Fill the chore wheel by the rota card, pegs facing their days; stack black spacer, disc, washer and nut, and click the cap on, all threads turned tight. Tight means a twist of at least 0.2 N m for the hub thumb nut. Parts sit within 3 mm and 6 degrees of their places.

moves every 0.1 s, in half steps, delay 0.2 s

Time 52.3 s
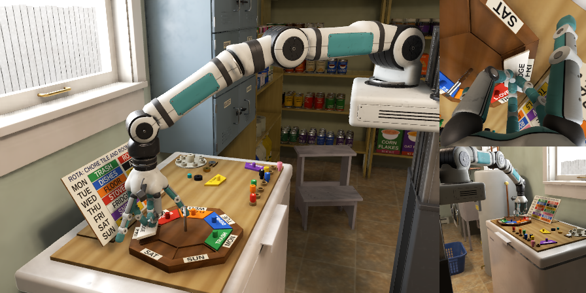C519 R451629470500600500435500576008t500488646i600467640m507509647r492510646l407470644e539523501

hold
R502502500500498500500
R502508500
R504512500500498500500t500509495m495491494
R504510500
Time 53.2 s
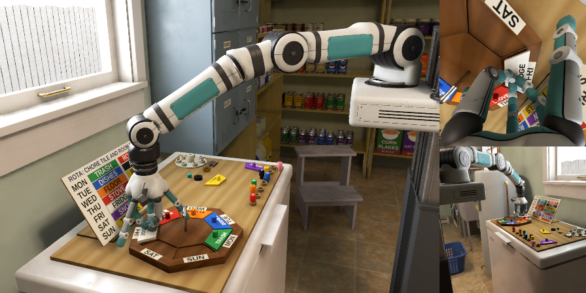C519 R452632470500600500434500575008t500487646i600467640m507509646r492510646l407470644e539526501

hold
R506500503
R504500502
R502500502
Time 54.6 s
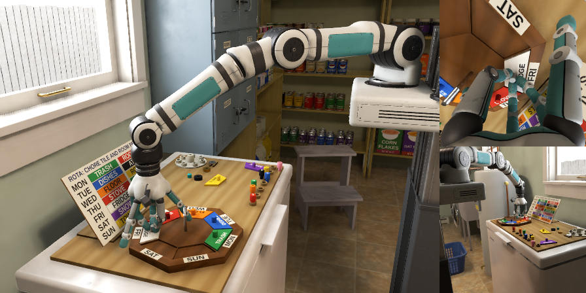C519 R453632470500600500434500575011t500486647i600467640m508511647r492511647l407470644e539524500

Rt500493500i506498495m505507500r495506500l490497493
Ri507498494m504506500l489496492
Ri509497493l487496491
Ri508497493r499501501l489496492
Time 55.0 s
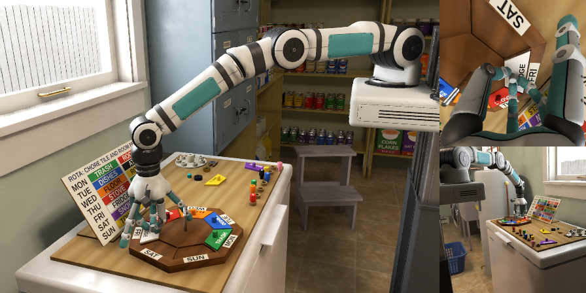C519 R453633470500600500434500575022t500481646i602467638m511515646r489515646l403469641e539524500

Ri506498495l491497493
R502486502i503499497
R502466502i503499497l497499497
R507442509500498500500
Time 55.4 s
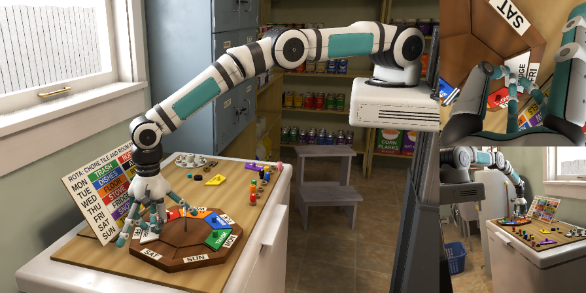C519 R453632470500600500434500575027t500479646i610464631m513517646r487518647l389464631e539524500

R514420518500496500500
R526420537500486500500l498499498
R541434561500474500500
R553458579500462500500
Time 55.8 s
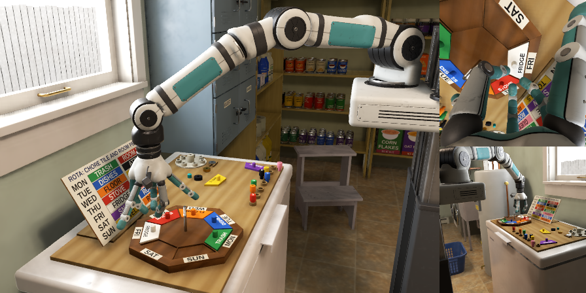C519 R454619473500600500432500573027t500479646i611464631m513517646r487517647l389464631e540512501

R559480587500452500500l499500499
R560496589500446498500
R558504591500444498500
R558506589500444498500l499500499
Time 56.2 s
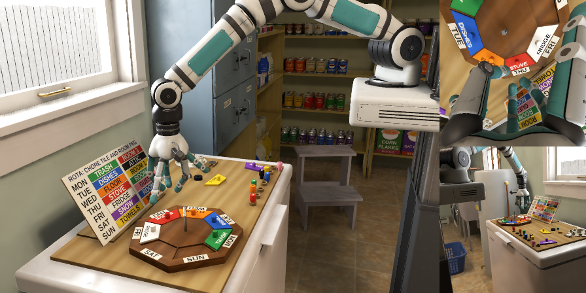C519 R466612490500600500413500549027t500479646i611464631m513517646r487517647l387463629e545490509

R560506589502444500500
R560506589502444500500
R560506589500444500500
R558506589500444498500
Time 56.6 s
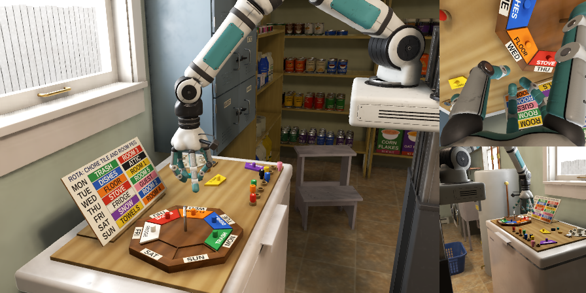C519 R478614509500600500400500509027t500479646i611464631m513517646r487517647l389464631e549479518

R558508591502444498500
R558508589502444500500
R560506589500444500500
R560506589500444500500
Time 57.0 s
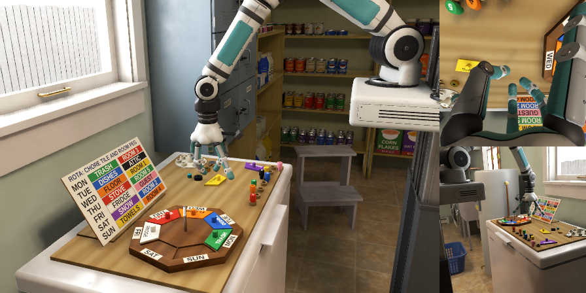C519 R490616529500600500406500467027t500479646i611464631m513517646r487517647l389464631e552473528

R558508589500444500500
R558508589500444500500
R558506589502444500500
R558506591502444500500
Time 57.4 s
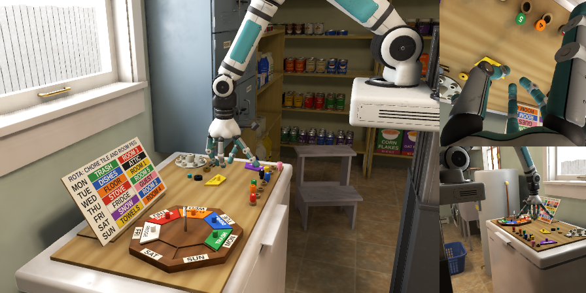C519 R503618548500600499427499431027t500479646i611464631m513517646r487517647l389464631e556469539

R560508589502444498500
R560510589500446498500
R558510589500448500500
R559516587502456500500
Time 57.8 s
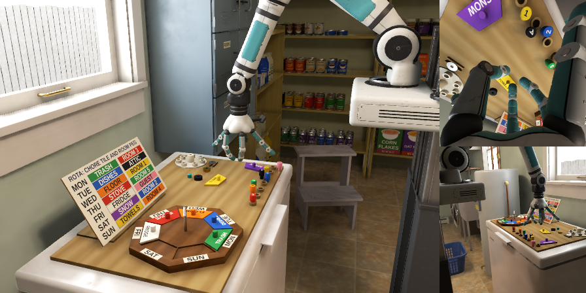C519 R515620567500600500461500408027t500479646i611464631m513517646r487517647l389464631e560467550

R557526585502468500500
R545534567500480500500
R527540541
R512532517502498500500
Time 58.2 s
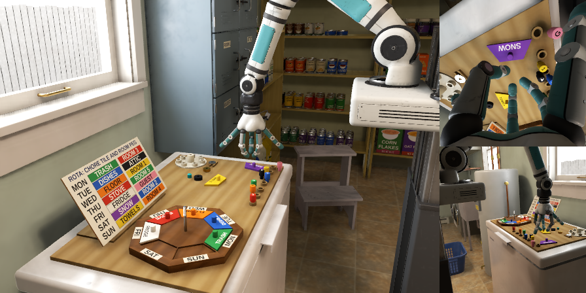C519 R527625586500600499489499401027t500479646i611464631m513517646r487517647l389464631e564469563

R506516503
hold
R502498498
hold
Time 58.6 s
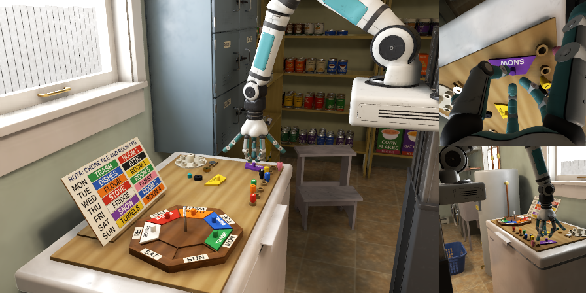C519 R529630590500600500492500400027t500479646i611464631m513517646r487517647l389464631e563474568

hold
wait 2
R500500498
hold
hold
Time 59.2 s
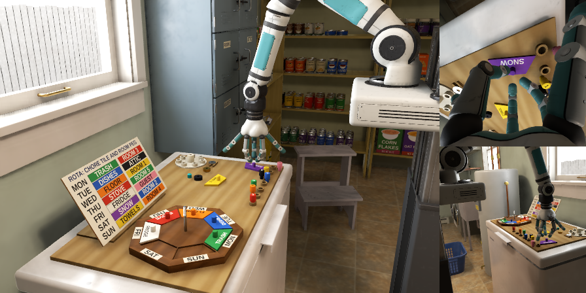C519 R529630589500600500492500400027t500479646i611464631m513517646r487517647l389464631e563474568

hold
R504508502t500502501i502500498m498498501r503497500
R504520502t500504501m497497501r503496500
R502524502t500504500m497496500r504495500
R502522502t500506500i502499498m496495500r504495500
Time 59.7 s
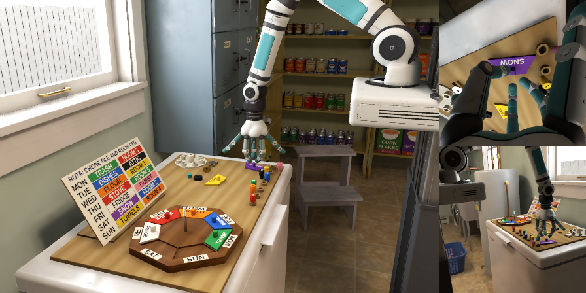C519 R529631589500600500492500400026t500479646i611464631m513517646r487517647l389464631e562474569

R502514500t500506500m496495500r504495500
Rt500505500m497495500r504495500
Rt500506499m496495499r504495499
Rt500503498m498497498r502497498
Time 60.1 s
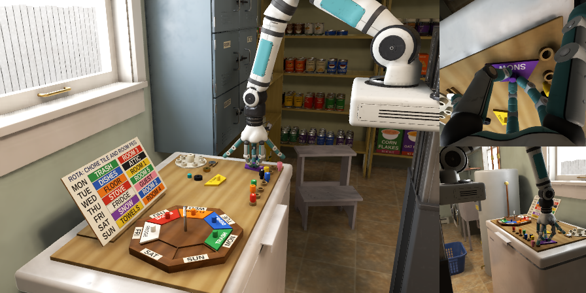C519 R529636590500600500492500400013t500485647i611464631m509512647r492512647l389464631e560478570

Rt500507496i499500500m496495496r504495496l500500499
Rt500510494i497501503m494492494r506492494l503501503
Rt500512493i494502505m493491494r506491494l506502505
R502494500i494502505l506502505
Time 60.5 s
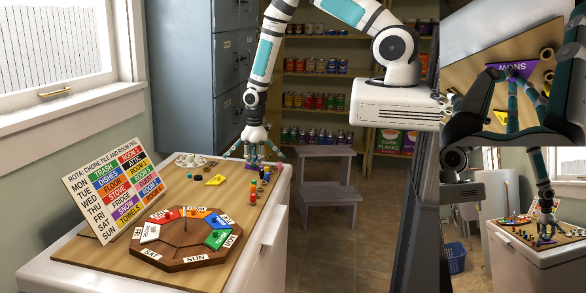C519 R529636590500600500492500400009t500487647i611464631m508510647r493510647l389464631e560478570

R502474498i494502505r506492494l506502505
R499452492i494502504l506502504
R487436470500508500500
R474430447500518500500
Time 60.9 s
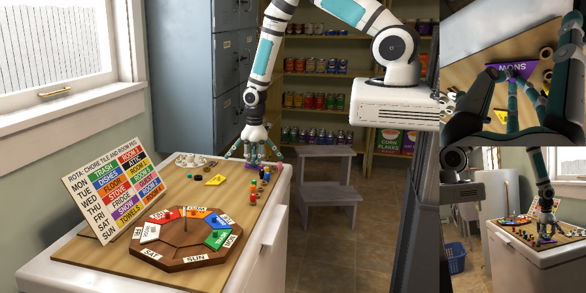C519 R529634590500600500492500400008t500488646i604466637m507510647r493509647l396466637e561477569

R464442425500532500500
R458462411500546500500
R455476404498558500500
R453482404498566500500
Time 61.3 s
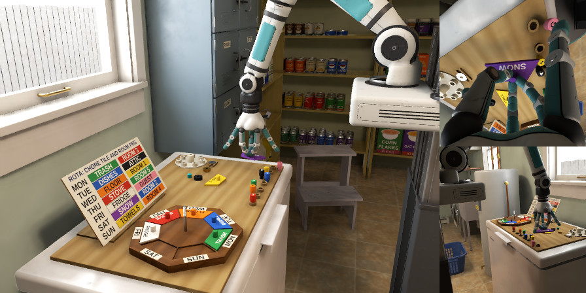C519 R524621579500600501478500402008t500488646i595469643m507510647r493509647l405469643e564466559

R452486406498568500500
R452488406500570500500
R455488404500570500500
R455488404498570502500
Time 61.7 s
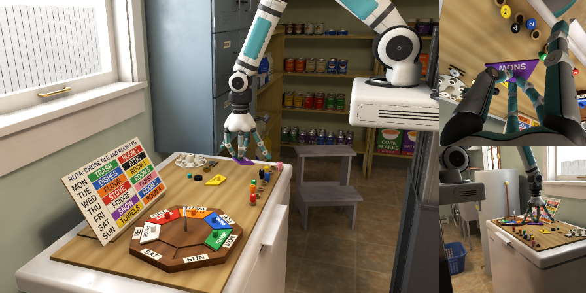C519 R513617558500600500436501423008t500488646i595469643m507510647r493509647l405469643e561465546

R455488404498570502500
R454486406498570502500
R454486406500570500500
R454486406500570500500
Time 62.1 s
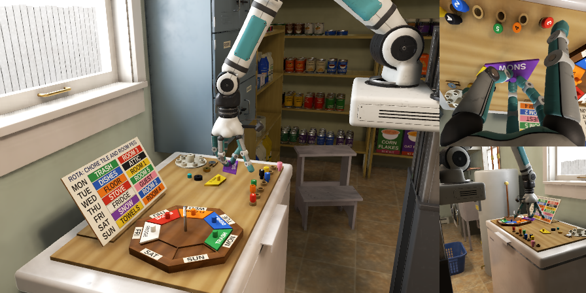C519 R503615537500600501406501465008t500488646i595469643m507510647r493509647l405469643e558466533

R455488404498570502500
R454486406498570502500
R454486406498570502500
R455486404500570500500
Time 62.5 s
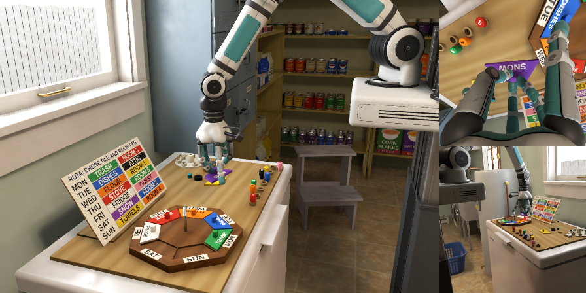C519 R492612516501600501401500517008t500488646i595469643m507510647r493509647l405469643e555469522

R455488404500570500500
R454486406500570502500
R454486406498570502500
R454486406498570502500
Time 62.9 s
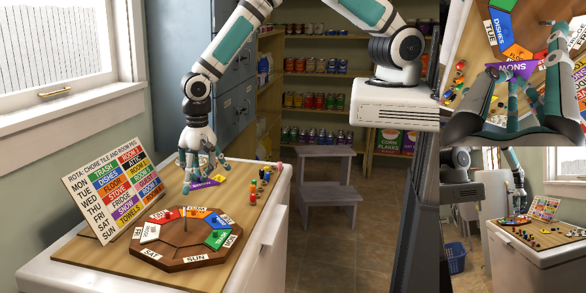C519 R482610495501600501423500564008t500488646i595469643m507510647r493509647l405469643e552476512

R454490406500570502500
R455498404500568502500
R456516408498562500500
R459538417498552500500
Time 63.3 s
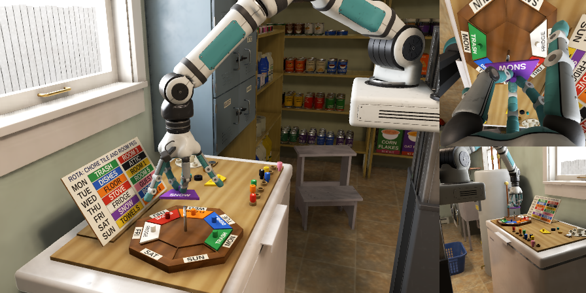C519 R471607474501600501466499594008t500488646i595469643m507510647r493509647l405469643e549485502

R469564438500538502500
R481582458500524502500
R492576479498512502500
R499556494
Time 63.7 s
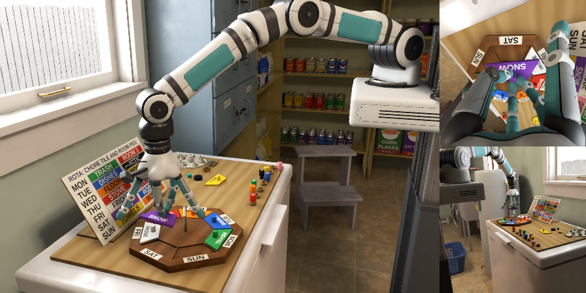C519 R462616456501600501504499600008t500488646i595469643m507510647r493509647l405469643e544507494

R502526502
R504508502
R504498502500500502500
hold
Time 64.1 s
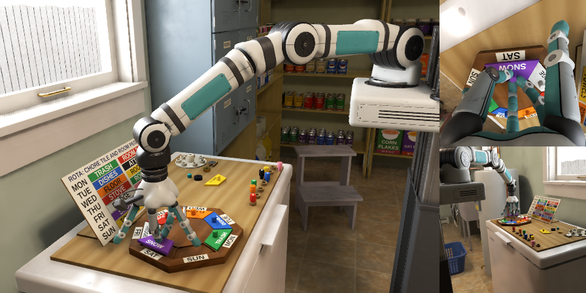C519 R460629453501600500510500600008t500488646i595469643m507510647r493509647l405469643e543520492

hold
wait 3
R504494502
hold
hold
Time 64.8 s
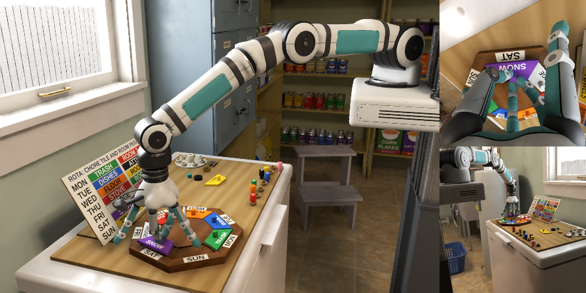C519 R460629453500600500510500600008t500488646i595469643m507510647r493509647l405469643e543520492

hold
R506504501
R506510501500498500500
R506512501
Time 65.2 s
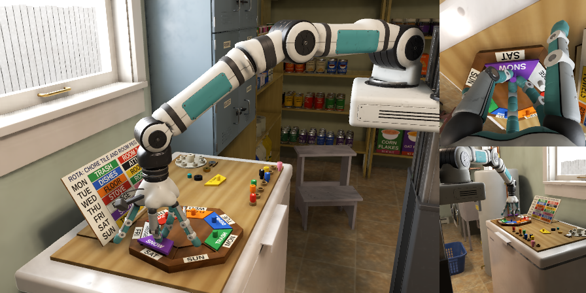C519 R460629453500600500510500600008t500488646i595469643m507510647r493509647l405469643e543519492

R506510503
R507506505
R507500509
R509498509
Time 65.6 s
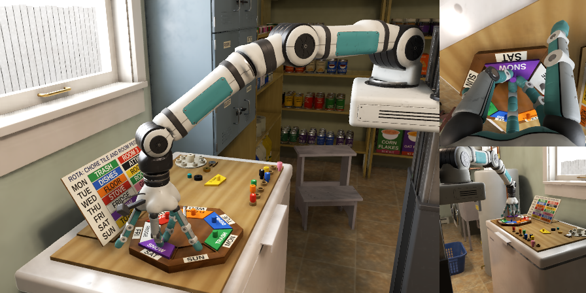C519 R461632453500600500509500600008t500488646i595469643m507510647r493509647l405469643e543521492

R509498509
R507498507
R504500504
R502502502
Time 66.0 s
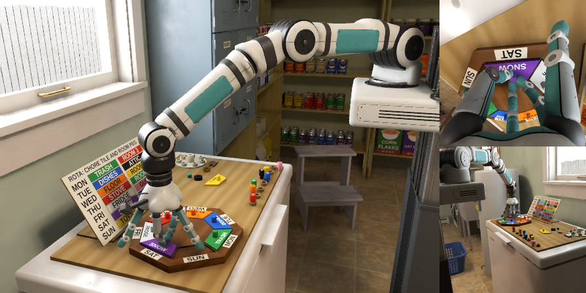C519 R462632454500600500509500600008t500488646i595469643m507510647r493509647l405469643e543519492

hold
R504498500
R504498500
hold
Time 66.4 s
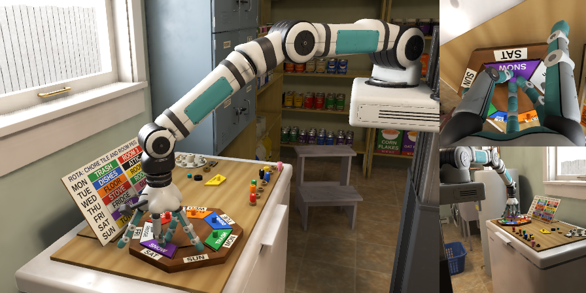C519 R462632454500600500509500600008t500488646i595469643m507510647r493509647l405469643e543519492

hold
Rt500505497i502499499m497495497r503496497l497499498
Rt500499500i501500500m500499500r500499500l499500500
Rm500501500r500501500
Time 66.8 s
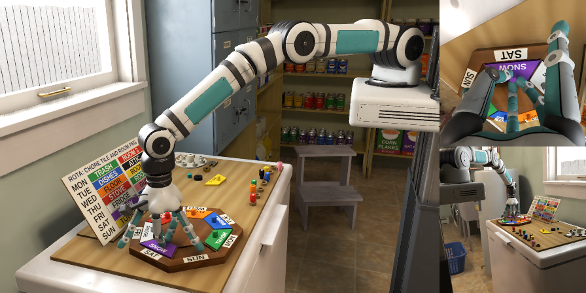C519 R462633454500600500509500600008t500488646i595469643m507510647r493509647l405469643e543519492

Rm500501500r500501500
Rt500500499m500501500r499501500
Rt500499500i502499499m501502500r499502500
Rt500495499i505498496m503505499r496505499l496498497
Rt500491500i510497493m505507499r495507500l490496493
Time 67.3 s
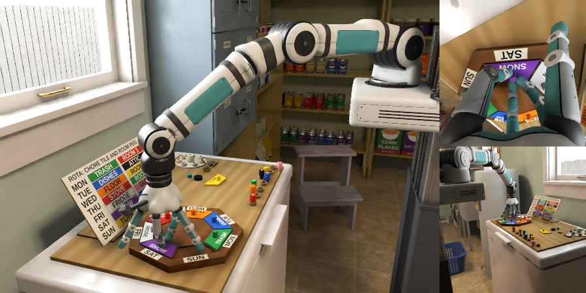C519 R462633454500600500509500600012t500486647i594470644m508511647r492511647l405469643e543519492

Rt500493500i513496491m504505500r496506500l488496491
Rt500497500i513496490l488496491
Rm501501500l492497493
Rl493498494
